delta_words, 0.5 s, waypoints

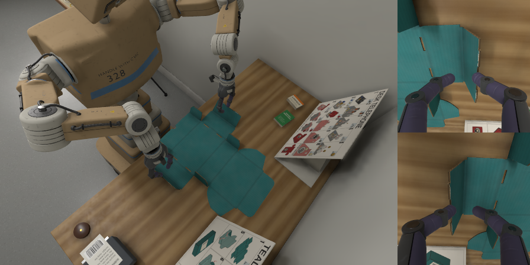R -61 827 271, 18 98 -11, 64 -4 77, 23, tips 0 -19 146, 0 21 147. L 189 829 568, 14 98 -16, 64 3 77, 25, tips 0 20 145, 0 -21 147. Base. Camera 1755, 7 88 47, 100 -8 0

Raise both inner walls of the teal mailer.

R right 31 down 4 away 38 tipaway 4 ccw 1 tipright 3 close 1t500499501i500500500 L left 31 down 5 near 37 tipnear 3 tipleft 3 close 4t500498500i500499500 B500500500
